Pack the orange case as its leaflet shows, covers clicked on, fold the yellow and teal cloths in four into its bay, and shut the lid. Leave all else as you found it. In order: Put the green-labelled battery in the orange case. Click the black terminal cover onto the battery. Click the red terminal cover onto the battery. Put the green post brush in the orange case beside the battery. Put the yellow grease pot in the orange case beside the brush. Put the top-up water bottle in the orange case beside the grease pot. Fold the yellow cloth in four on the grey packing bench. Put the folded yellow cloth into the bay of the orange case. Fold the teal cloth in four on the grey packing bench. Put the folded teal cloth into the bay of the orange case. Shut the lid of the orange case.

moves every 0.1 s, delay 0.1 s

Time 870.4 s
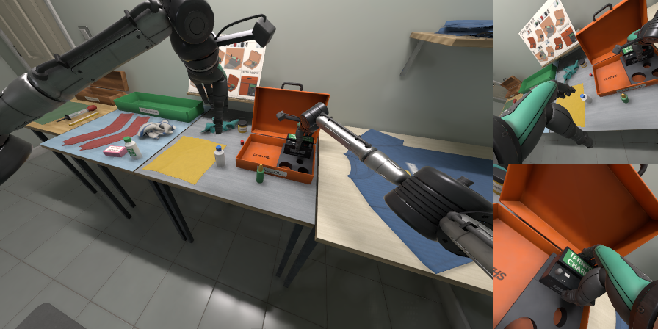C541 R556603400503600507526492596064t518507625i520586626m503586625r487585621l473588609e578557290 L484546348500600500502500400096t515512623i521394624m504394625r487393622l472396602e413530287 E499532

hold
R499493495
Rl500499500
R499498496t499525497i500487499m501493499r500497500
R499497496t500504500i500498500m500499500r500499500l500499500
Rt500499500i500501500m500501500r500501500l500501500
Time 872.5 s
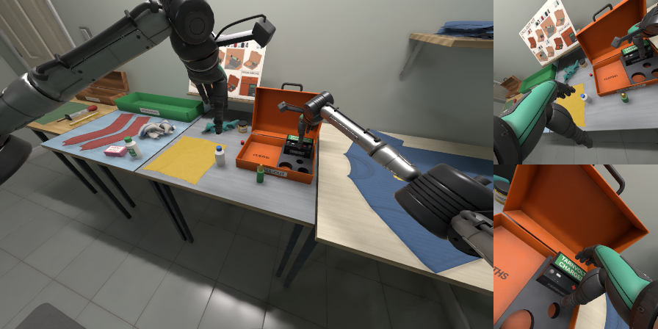C541 R556592397503600508526492596089t515495624i521599625m504599625r487599622l472599605e583555289 L484546348500600500502500400096t515512623i521394624m504394625r487393622l472396602e413530288 E499532

R501471457
R500471457
R500476463
R500486478
hold
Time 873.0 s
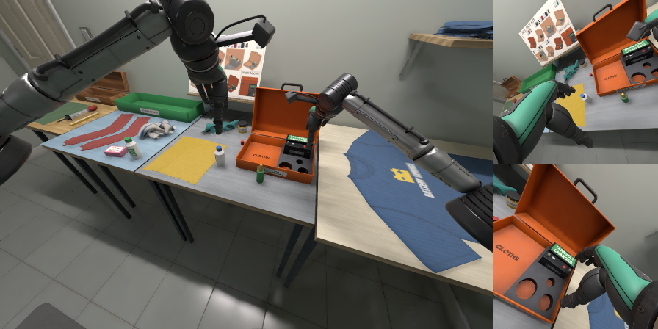C541 R556577378503600508526491596089t515495624i521599625m504599625r487599622l472599605e598554281 L484546348500600500502500400096t515512623i521394624m504394625r487393622l472396602e413530288 E499532

hold
hold
R500500498
B502502498
B505506493
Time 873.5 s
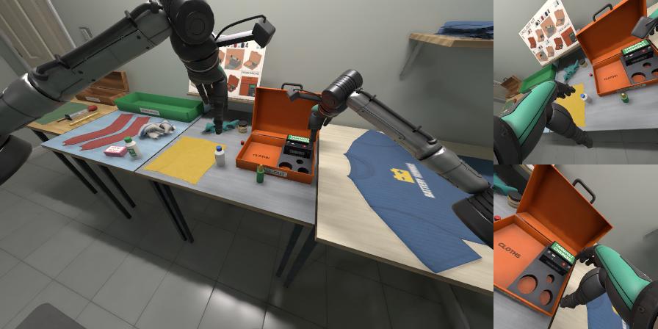C541 R557576376503600507526492596089t515495624i521599625m504599625r487599622l472599605e599554280 L484546348500600500502500400096t515512623i521394624m504394625r487393622l472396602e413530288 E499532

B510511487
B515517481
B520522475
B525526470
B529529465
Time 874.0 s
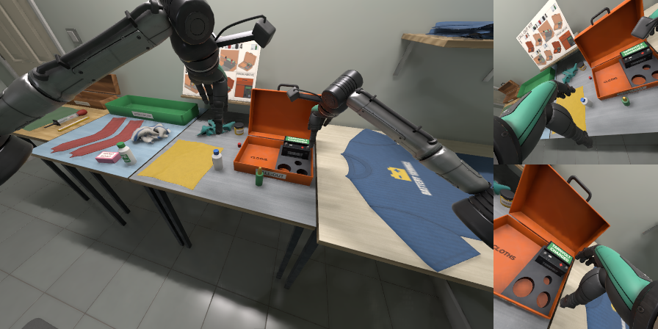C541 R557576376503600508526492596089t515495624i521599625m504599625r487599622l472599605e599554281 L484546348500600500502500400096t515512623i521394624m504394625r487393622l472396602e413530288 E499532

B532533461
B534536457
B537539454
B539540452
B540541451
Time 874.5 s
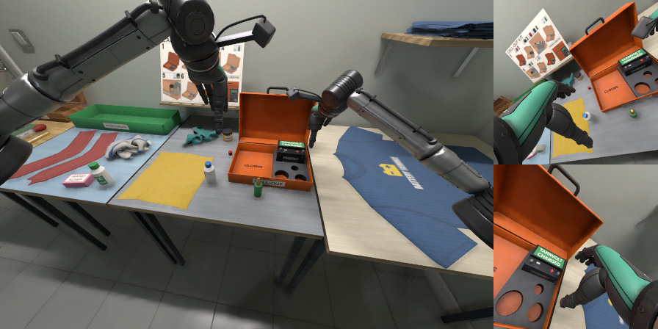C541 R557576376503600508526492596089t515495624i521599625m504599625r487599622l472599605e599554281 L484546348500600500502500400096t515512623i521394624m504394625r487393622l472396602e413530288 E499532

B541541451
B541542450
B540541451
B537539453
B535537456
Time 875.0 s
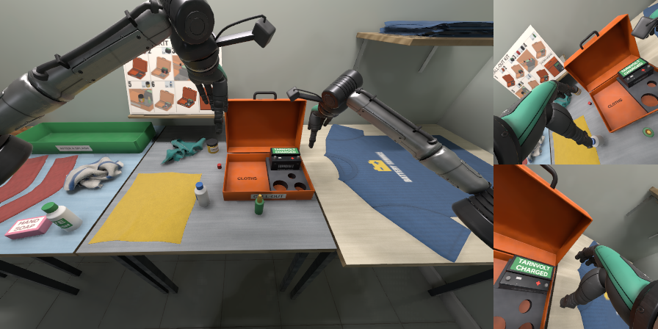C541 R557576376503600507526492596089t515495624i521599625m504599625r487599622l472599605e599554280 L484546348500600500502500400096t515512623i521394624m504394625r487393622l472396602e413530288 E499532

B533534459
B530531464
B525527469
B521523473
B517518478
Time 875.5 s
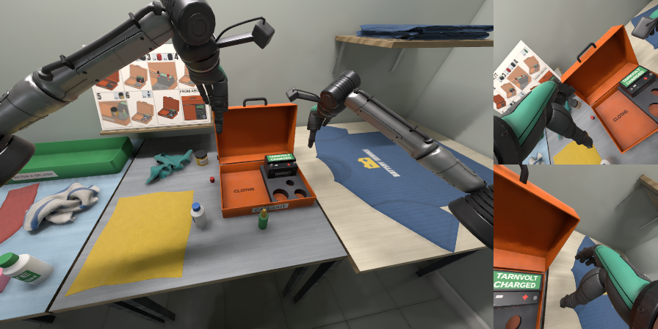C540 R557575378503600508526492596089t515495624i521599625m504599625r487599622l472599605e598554285 L484546351500600500502500400096t515512623i521394624m504394625r487393622l472396602e414530292 E499532

B513514484
B508508491
hold
hold
hold
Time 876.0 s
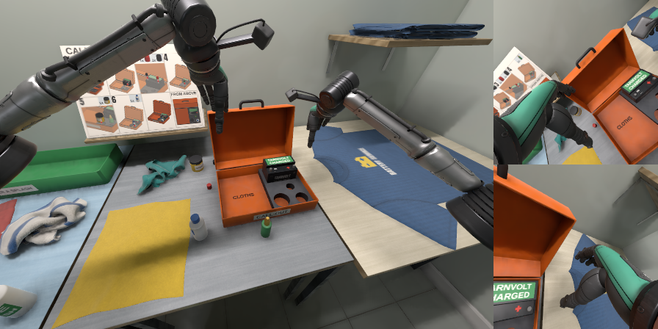C541 R557576378503600507526492596089t515495624i521599625m504599625r487599622l472599605e598554284 L484547351500600500502500400096t515512623i521394624m504394625r487393622l472396602e414530291 E499532

hold
hold
hold
hold
hold
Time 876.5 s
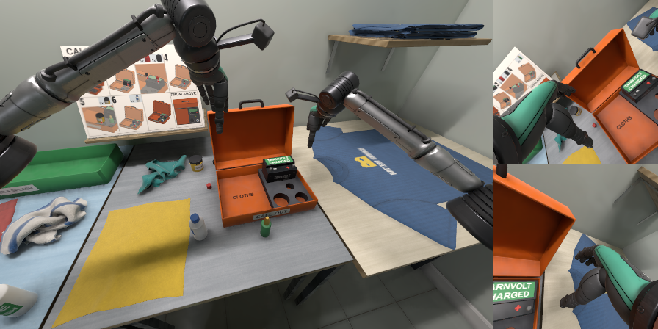C541 R557576378503600507526492596089t515495624i521599625m504599625r487599622l472599605e598554284 L484547351500600500502500400096t515512623i521394624m504394625r487393622l472396602e414530291 E499532

B500498500
B499490500
B499477501
B498463502
B497454502
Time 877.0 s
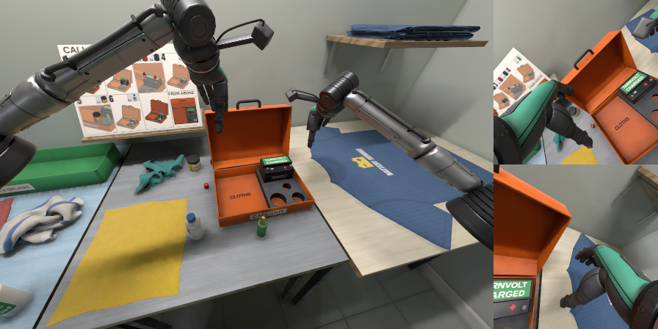C541 R557576378504600508526492596089t515495624i521599625m504599625r487599622l472599605e598554284 L484547351500600500502500400096t515512623i521394624m504394625r487393622l472396602e414530291 E499532

B497450502
B497452502
B498460502
B498474501
B500489501
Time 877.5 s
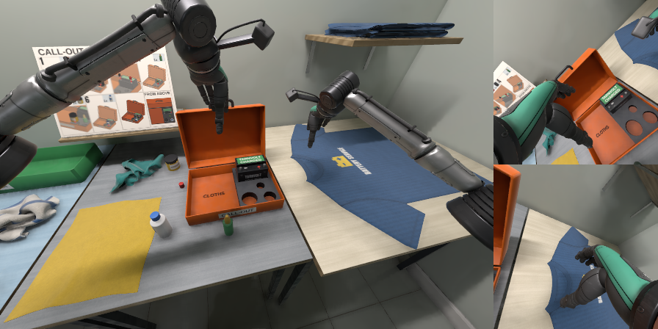C541 R556576378503600508526492596089t515495624i521599625m504599625r487599622l472599605e596554284 L484546351499600500502500400096t515512623i521394624m504394625r487393622l472396602e413530291 E499532

hold
hold
hold
hold
hold
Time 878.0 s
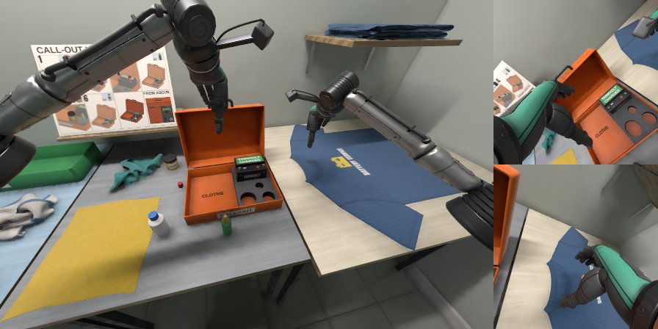C541 R557576378503600507526492596089t515495624i521599625m504599625r487599622l472599605e598554284 L484547351500600500502500400096t515512623i521394624m504394625r487393622l472396602e414530291 E499532

hold
hold
hold
E509501
E530502
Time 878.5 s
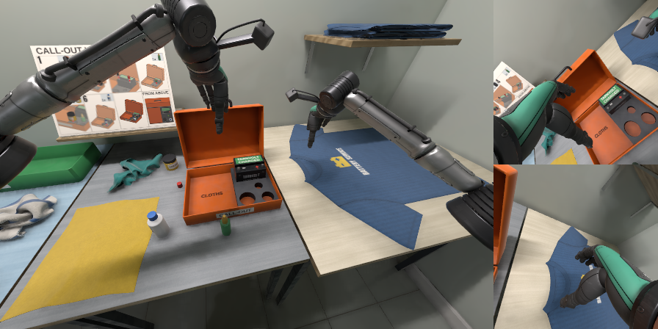C541 R557576378503600508526492596089t515495624i521599625m504599625r487599622l472599605e598554284 L484546351500600500502500400096t515512623i521394624m504394625r487393622l472396602e414530291 E499532

E556504
E570505
E562504
hold
hold
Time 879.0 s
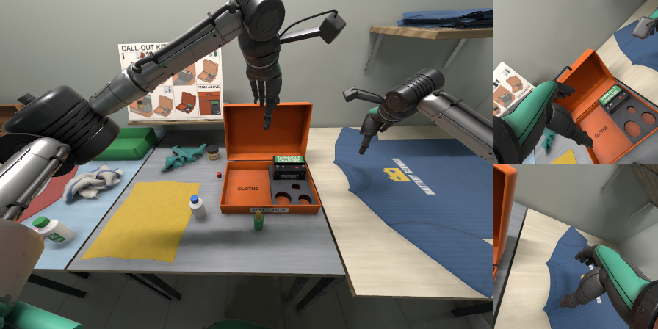C541 R593576359505600506550492586089t515495624i521599625m504599625r487599622l472599605e609554258 L516546351500600500476500403096t515512623i521394624m504394625r487393622l472396602e433530312 E514533

hold
hold
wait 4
Li501500500r500508501l500502501
Li502500500m501500500r500538496l502520507
Li502500500m502500500r502563471l505552498
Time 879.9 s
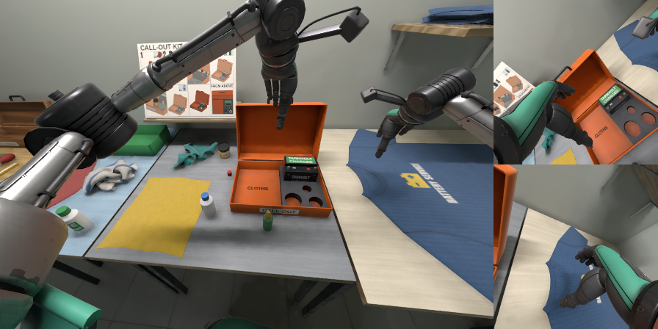C541 R598576355505600506553492584089t515495624i521599625m504599625r487599622l472599605e610554253 L521546350500600500473500404096t515512623i522394624m504394625r488398622l472397603e436530314 E516533

Lr502554450l507562471
Lr503527451l505542452
Li501500500r501505472
Ll500500484
Ll501500498
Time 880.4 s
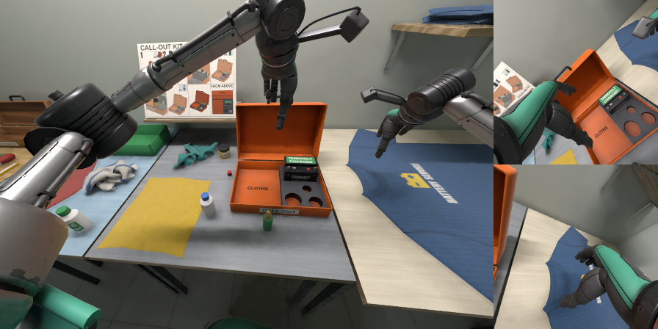C541 R598576355505600506553492584089t515495624i521599625m504599625r487599622l472599605e610554253 L521546350500600500473500404096t515512623i524395624m506394625r490460568l478461563e436530314 E516533

Lr500500499l501500498
Rt500499500i501502500m500501500r500492500l500498501 Lr500500499
Rt500496500i502505500m501503500r501465493l502481505
Rt500494499i503506499m502506500r502446470l506451495 Ll500500499
Rt500494499i502505499m502506500r503452453l507442468
Rm501505500r502477454l504462452
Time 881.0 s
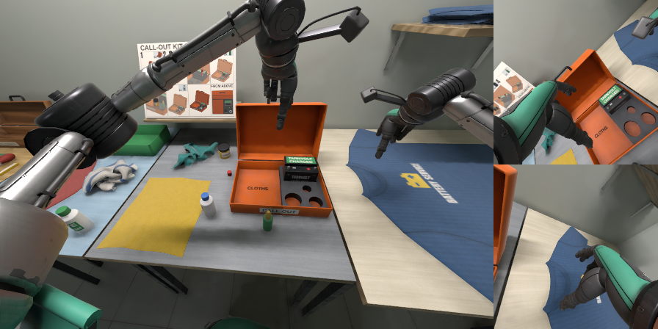C541 R598576355505600506553492584096t515491624i523604625m505602626r488564613l474577610e610554253 L521546350500600500473500404096t515512623i524395624m506394625r490460566l479461560e436530314 E516533

Rr501495473l501488462
Rl500501485
Rl501500497
R488495497501498501500t500510502i500494502m500494500r500500499l501501497 L492504503
R467486491503494501500t500516502i500489502m500489500 L477512509500501500500
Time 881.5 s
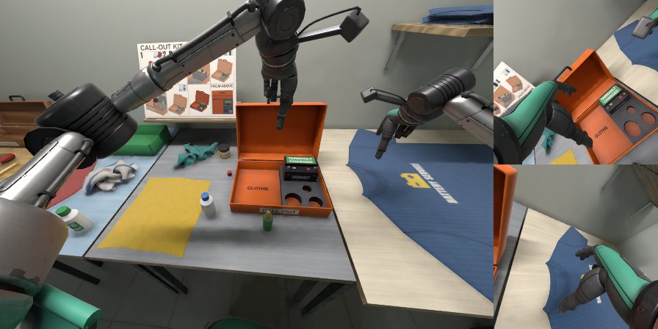C541 R598576355505600506553492584096t515488623i523606624m506606626r490540567l479538563e609554253 L521546350500600500473500404096t515512623i524395624m506394625r490460566l479461560e436530314 E516533

R450478490505491502500t500515501i500488501m500489500 L463519514
R444475495506490502500t500511500i500490500m500489500l500500499 L457521516500501500500
R445475505505490503500t500509500i500492499m500488500 L458521516500501500500
R448475516505490503500t500512500i500490500m500488500e482492524 L460521516500502500500
R450475523505490503500t500513500i500490500m500488500 L461521516
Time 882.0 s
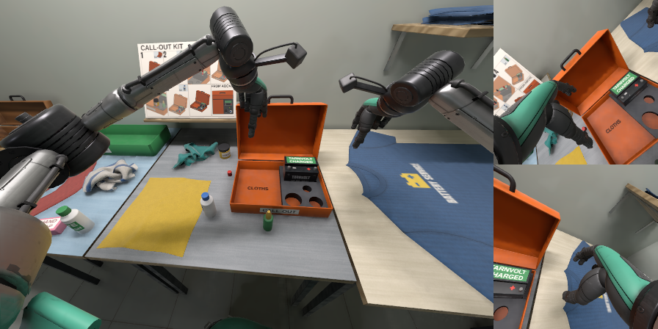C541 R576566354501599514542487590069t515507625i523590626m506590626r490540566l479539560e607554256 L505555357500600500471500404096t515512623i524395624m506394625r490460566l479461560e421537311 E516533

R449474526505490502500t500510500i500489500m500488500 L460521516500501500500e467507483
R449474525505490502500t500509500i500489500m500488500 L460521516500501500500e469505482
R449474525506491502500t500502500i500490500m500494500 L460521516500501500500e471505481
R451475527506491503500t500503500i500494500m500495500 L460521515500501500500
R455475531505491503500t500503499i500498499m500497499r500500499 L460521515500501500500
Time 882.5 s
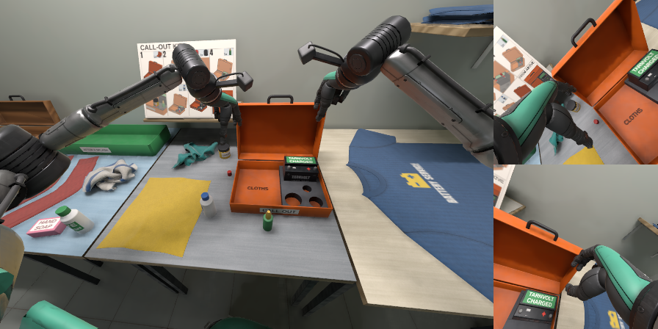C541 R548552368493597523525479595036t515521625i523572626m506572626r490540566l479539560e594548270 L483567366500600500469500405096t515512623i524395624m506394625r490460566l479461560e405541302 E516533

R460477537505492502500t501510498i500496499m500494498r500500498l500500498 L460522516500501500500
R465478544504494502500t500501500i500499500m500499500r500500499l501500500 L460521517500501500500
R472486545504495501500r500500501l501500500 L460521516500501500500
R478496539503496501500m500502501r500500501l500500501 L460521516500502500500
R486504527e473485506 L468517512
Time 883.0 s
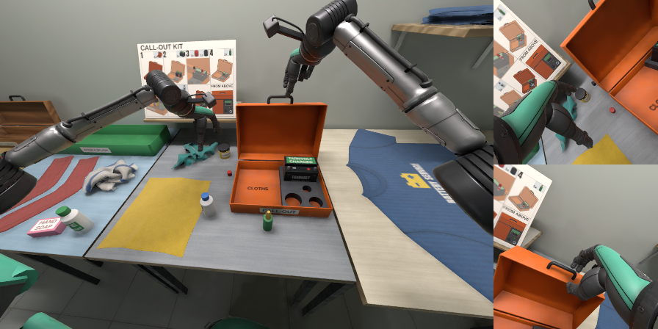C541 R529543388487595527514474596030t515524624i523570625m506569625r490540566l479539559e573538281 L463578374500600500467500406096t515512623i524395624m506394625r490460566l479461560e395543293 E516533

R495503513m500501500e489491502 L483508506
hold
R503499500
hold
hold
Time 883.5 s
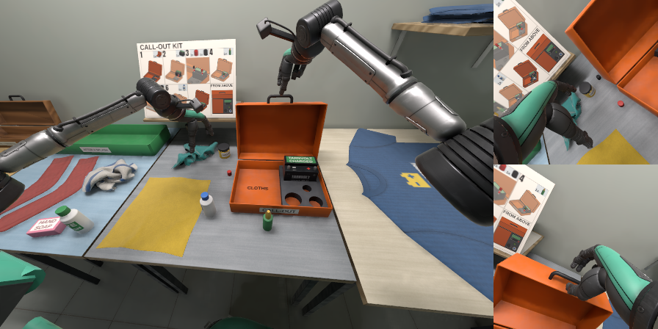C541 R527543393486595528513473595032t515523625i523570626m506570625r490540566l478539560e565533283 L456581376500600500466500406096t515512623i524395624m506394625r490460566l479461560e392543290 E516533

hold
hold
R501500500
R501500501
hold
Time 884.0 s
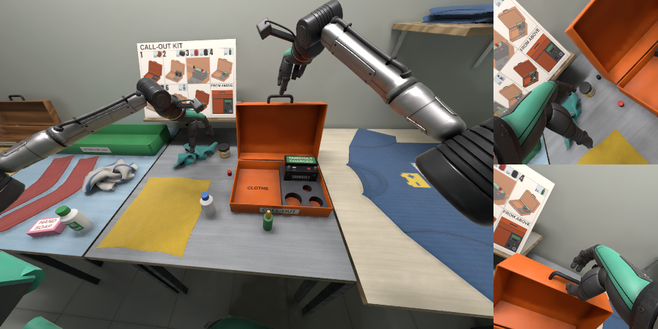C541 R527544393486595529513473595032t515523625i523570626m506570625r490540566l478539560e565533283 L456581376500600500466500406096t515512623i524395624m506394625r490460566l479461560e392543290 E516533

hold
hold
R499507502t500502500i500499500m500499500e500499500
R499515504t501509498i500496499m500496499r500500499l501500499e501501499
R499520506t500503500i500497500m500498500r500500501l501500500e500503499
R499519505t500505499i500497499m500498499r500500499e499504500
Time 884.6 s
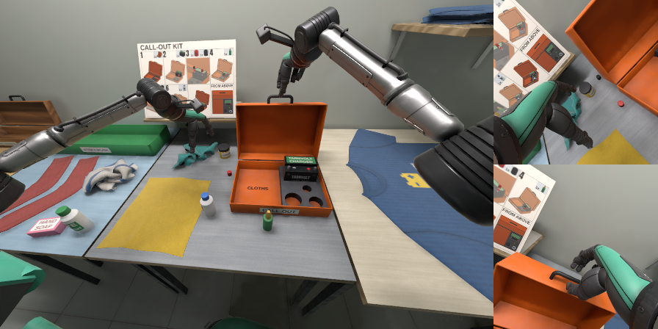C541 R527547394486595529513473595028t515526624i523569625m506569625r490540566l479539560e565533283 L456581376500600500466500406096t515512623i524395624m506394625r490460566l479461560e392543291 E516533

R499512504t501512497i500494499m500494498r500500498l500500498e499502499
R499504501t500501500i500499500m500499500r500500499l499500500
Rt500505499i500497500m500497500r500500499l500500499
Rt499492502i500503501m500502502r500500502l500500501
Rm500501501
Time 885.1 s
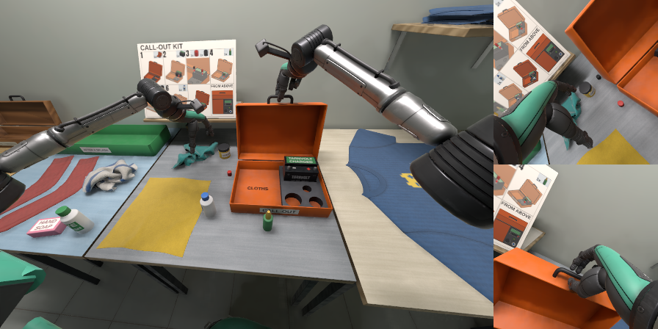C541 R526552396486595528513473595016t516533623i523564625m506565624r490540565l478539559e564534283 L456581376500600500466500406096t515512623i524395624m506394625r490460566l479461560e392543290 E516533

Rt499500501i500497500m500497500
Rm500495500
Rt500505500i500495500m500495500
Rt500504500i500496500m500496500
Rt500504500i500496500m500495500
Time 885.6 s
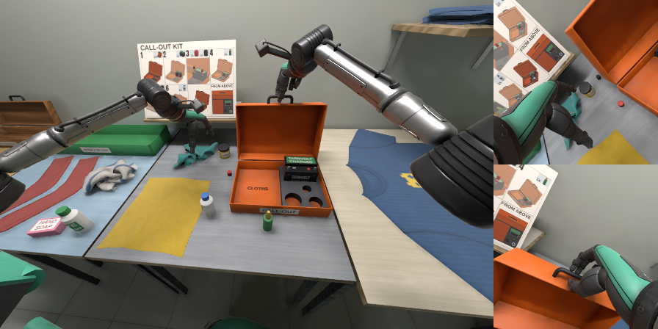C541 R526552396486595528513473595013t515533624i523561625m506561625r490540566l478539559e564534283 L456581376500600500466500406096t515512623i524395624m506394625r490460566l479461560e392543290 E516533

Rt500504500i500496500m500495500
Rt500504500i500501500m500500499
Rt500501500i500499500m500499499
Rt500504498i500497499m500497498r500500499
Rt501508497i499495498m500493498r500500497l501501498
Rt501510496i499494498m500492497
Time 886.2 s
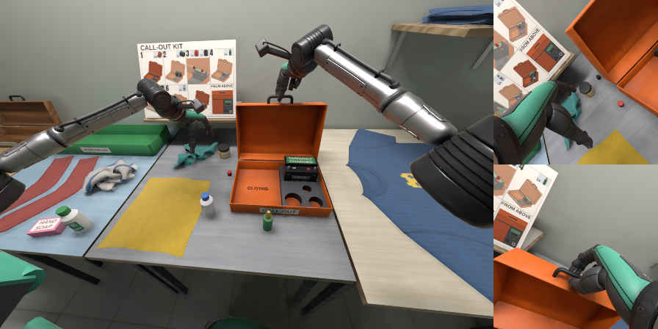C541 R526552396486595528513473595006t515537624i524559625m506559625r490540566l478539559e564534283 L456581376500600500466500406096t515512623i524395624m506394625r490460566l479461560e392543290 E516533

Rm499494498r500500497l501500497
Rt501510497r500500497l500500498
Rr500500497l500500498
Rr500500497l500500498
Rr500500497l501501498
hold
Rr500501497l500501498
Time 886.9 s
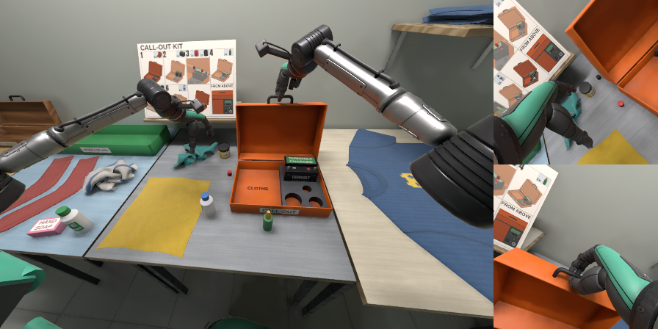C541 R526552396486595528513473595005t515538624i524558625m506558625r490540559l479541554e564534283 L456581376500600500466500406096t515512623i524395624m506394625r490460566l479461560e392543290 E516533

hold
hold
Rr499501499l500501498
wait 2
R499495489501500500500r500502499
R498492479
R498490469
R497491463501500500500
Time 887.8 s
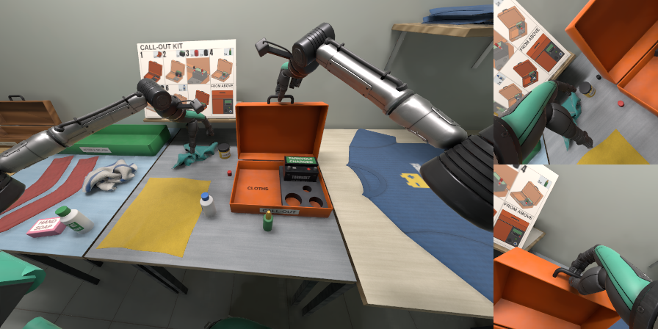C541 R526551392486595529513472595005t515538624i524558625m506558625r490543556l478542551e569536282 L456581376500600500466500406096t515512623i524395624m506394625r490460566l479461560e392543290 E516533

R496493457
R496495454501500500500e532508487
R496499450e530508486
R495503448501500500500e528509485
R495507447e526511484
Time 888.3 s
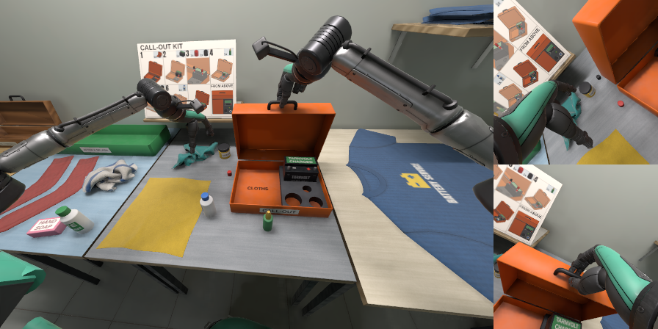C541 R524549371486594532514470594005t514537624i524557625m506557625r490543556l478542551e585541276 L456581376500600500466500406096t515512623i524395624m506394625r490460566l479461560e392543290 E516533

R495512447501500500500e523512484
R495516449e520513485
R495520451501500500500e518514485
R496523456e515514486
R496526460500500500500e512514486
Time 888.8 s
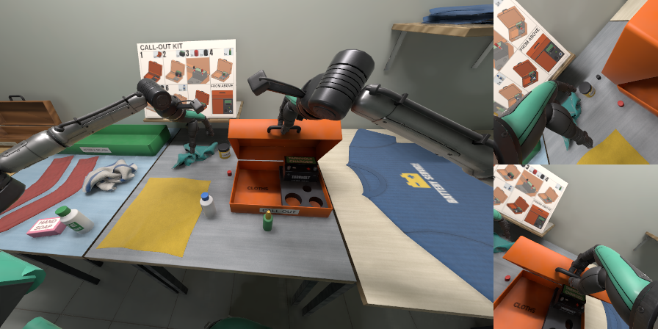C541 R522556345486593534514467593005t514537624i523557625m506557625r490543556l478542551e597548268 L456581376500600500466500406096t515512623i524395624m506394625r490460566l479461560e392543290 E516533

R497526465500500499500e509514487
R497526469501500499500e508514488
R497525475502501499500e506513490
R498521481503501500500e505512491
R499511489503501500500e503507494
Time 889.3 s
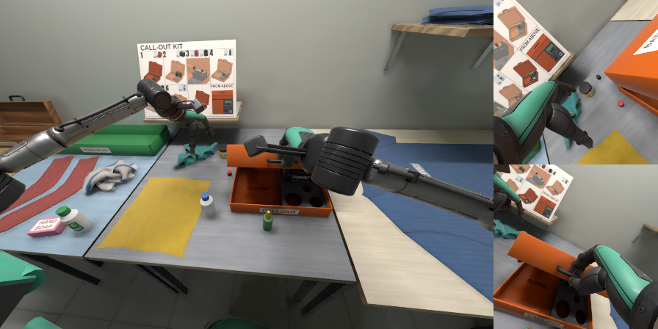C541 R520570329487592537514465593006t514537624i524557625m506558626r490543556l478542551e602555261 L456581376500600500466500406096t515512623i524395624m506394625r490460566l479461560e392543290 E516533

Re501503498
hold
R500499499
hold
L506500509501497500500t500495501i500509501m500506500
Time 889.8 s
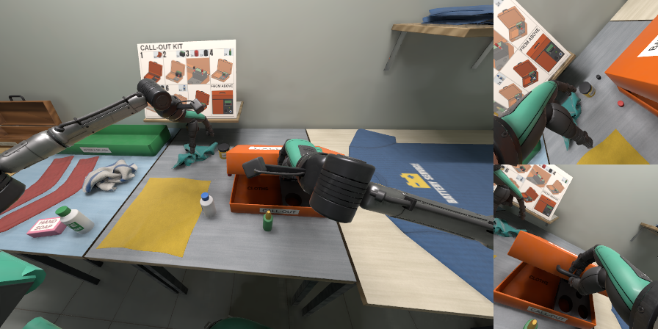C541 R520573326488591539515462591006t514537624i524557625m506558626r490543556l478542551e603557260 L456581376500600500466500406096t515512623i524395624m506394625r490460566l479461560e392543290 E516533

L515502526501493500500t500489501i500514501m500511500
L529509536500490500500t500489501i500514500m500512500e536506532
L540518534500489500500t500487500i500511500m500512500
Rt503511496m500493497 L546524530500489500500t500488500i500512500m500512500
L545528531501490500500t500487500i500513500m500512500
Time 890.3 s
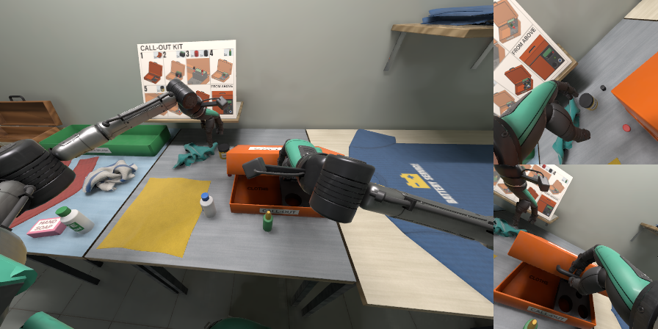C541 R520573326488591539515463591005t514537624i524557625m506558626r490543556l478542551e603557260 L469586390500600499479499402072t515498624i524412625m506409625r490460566l479461560e404546301 E516533

L542529534501492500500t500487500i500512500m500512500
L539531535501493500500t500489500i500505500m500512500
L530533528501494500500t500491500i500505500m500505500
L517534516t500498500m500505500
L505527506t500498500
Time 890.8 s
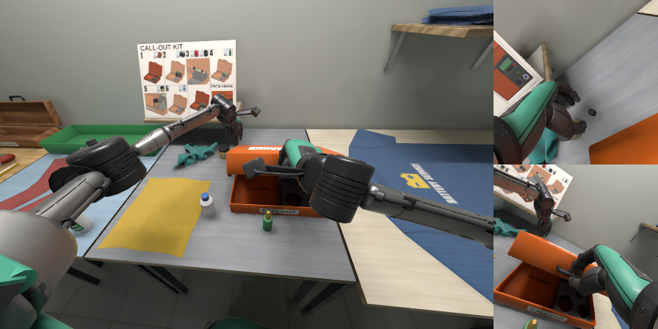C541 R520573326488591539515463591005t515537624i524557625m506558626r490543556l478542551e603557260 L486600404500600499490499400042t515482624i524425625m506425625r490460566l479461560e432552312 E516533

L500514502t500499500m500503500l500500499
Lt500491498i499505499m500506498r500500498l500500498
Lt500498500i500501500m500501500r500500499l500500499
L500499499i500499500
L500501499t500501501i500501501m501501501r500500501l500500501
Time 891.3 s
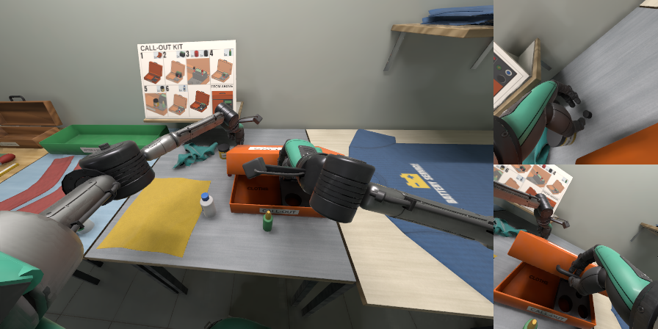C541 R520573327488591539515463591005t515537624i524557625m506558626r490543556l478542551e603557260 L487607406500600500491500400032t515476624i523430625m506430625r490460565l479461559e435554312 E516533

L500508499t500498500i500501500m500501500
L500516499t501487497i499507499m500506498r500499499l500499499
L500521499t500498500i500502500m500501500r500499500l501500500e503505500
L501520499t500491498i500505499m500505499r500500499l501500499
L501512500t499505501i501498500m500498501r500500501l500500501
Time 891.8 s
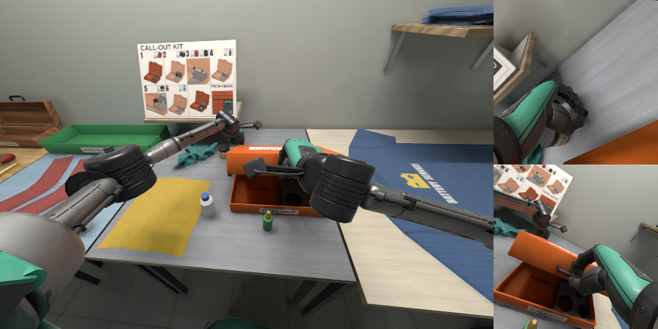C541 R520573326488591539515463591005t515537624i524557625m506558626r490543556l478542551e603557260 L487614406500600500491500400023t516471623i523433625m506432625r490459565l479461559e436556312 E516533

Li500498500m500499501
Lm500498501r500500501l500500501
L500499499t500502501
hold
Lt500496501i500504501m500505500
Lt500495500i500504500
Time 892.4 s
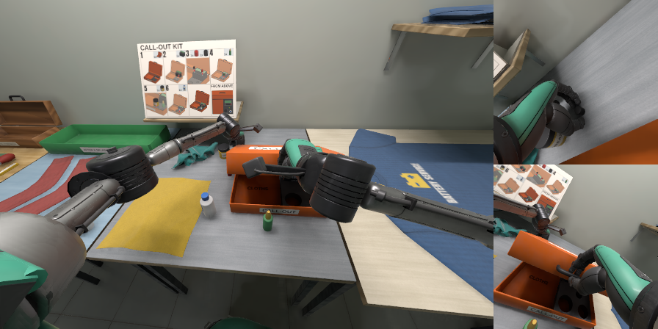C541 R520573326488591539515463591005t515537624i524557625m506558626r490543556l478542551e603557260 L488616406500600500491500400028t515475624i523432625m506432625r490460566l479461560e437557312 E516533

Lt500494500i500505500m500505500
Lt500494500i500506500m500505500
Lt500495500m500505500
Lt500495500i500505500m500505500
Lt500500499i500501500m500505500
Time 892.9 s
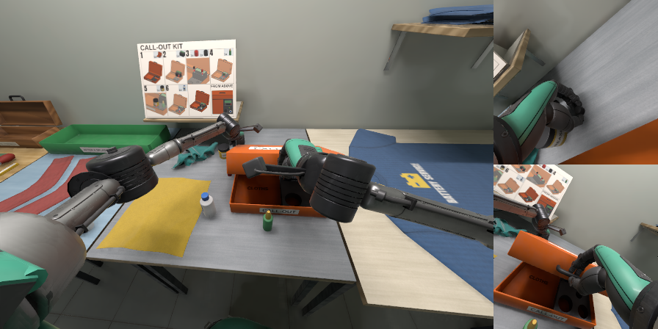C541 R520573326488591539515463591005t515537624i524557625m506558626r490543556l478542551e603557260 L488616406500600500491500400014t515467625i524438626m506439626r490460566l479461560e437557312 E516533

Lm500505500
Lm500506499
Lm500506499
Lt501496499i500504499m500501499r500500499l500500499
Lt501494499i500505499m500500499r500500497l500500497
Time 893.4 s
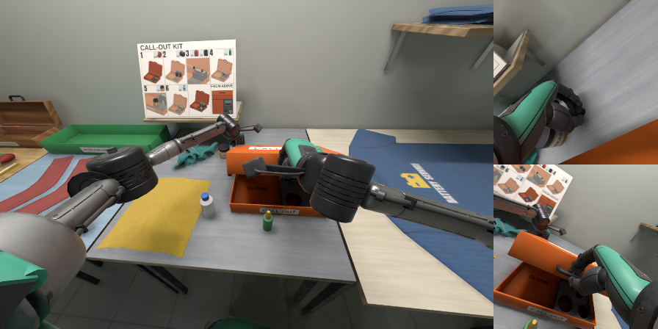C541 R520573326488591539515463591005t515537624i524557625m506558626r490543556l478542551e603557260 L488616406500600500491500400010t515468624i524439626m506447625r490460566l479461560e437557311 E516533

Ll501500497
Lt501496500i499503499r500500497
Lt501497499r500500497l501499498
hold
Li499504499r500499498
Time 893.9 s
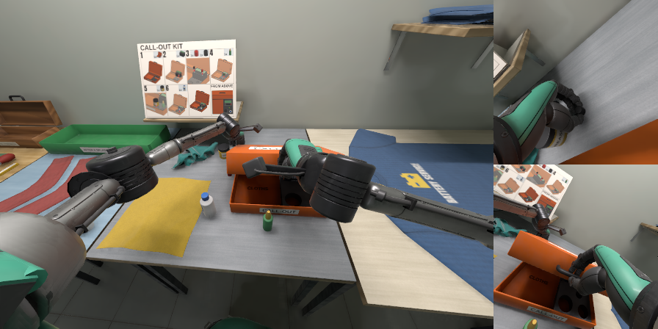C541 R520573326488591539515463591005t515537624i524557625m506558626r490543556l478542551e603557260 L488616406500600500491500400008t515467624i524440626m506447624r490460562l479461557e437557312 E516533

Rt502510497i499497499m500492496
hold
L500499499
hold
L500499499
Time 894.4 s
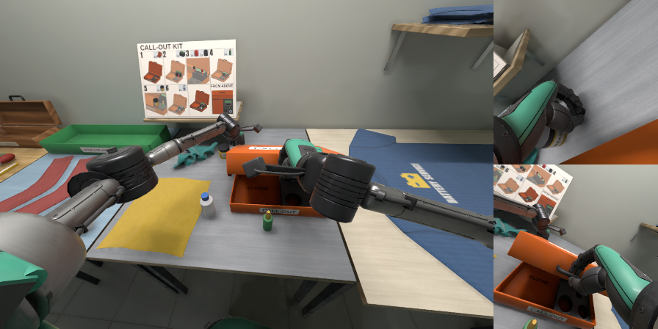C541 R520573326488591539515463591006t515537624i523557625m507558626r490543556l478542551e603557260 L488616406500600500491500400008t515467624i524440626m506447624r490459561l479460555e437557311 E516533

hold
hold
L498477498500502500500
L496455495500504500500
L492441491500507500500t501496499l500500499
L490444487500510500500t501495499r500499499
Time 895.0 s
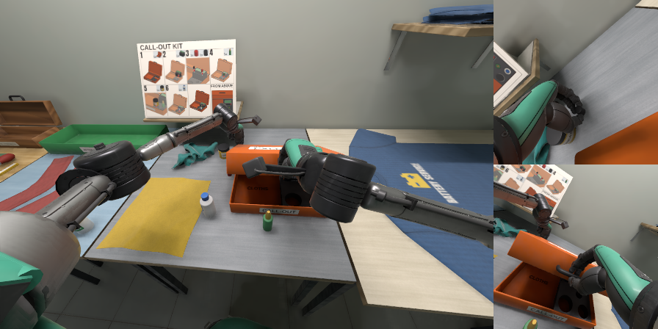C541 R520573326488591539515463591006t515537624i523557625m507558626r490543556l478542551e603557260 L487605404500600500488500401008t515467624i524440626m506447624r490459561l479460555e433554312 E516533

L486449483500512500500t501494499i499505499m500501500r499499498l500499498e469481495
L483455479500514500500t501493498i499505498m500501499
L478468471499519500500t501492498i499506498m500502499r500499497l500499498
L473481464499526500500t501491498i499507498l500499498
L467492458499529500500i499507498r500499498
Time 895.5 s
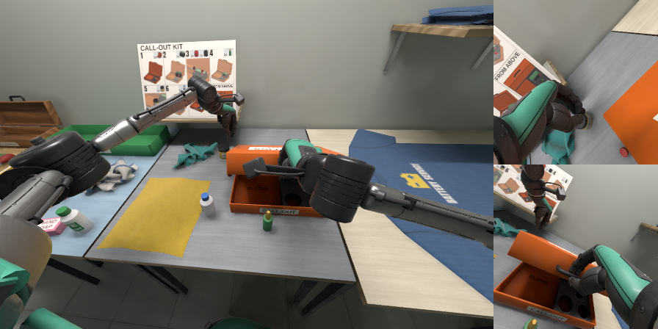C541 R520573327487591539515463592006t515537624i523557625m507558626r490543556l478542551e603557260 L479584394500600500463500407007t514466624i524440626m506448624r490458558l478459553e417547308 E516533

L465497455500530500500t502491498i499508498m500502500l500500499
L464500453500528500500i499508497m500503499r499499499l500500499
L467500457499525500500
L478500471499516500500
L491500488
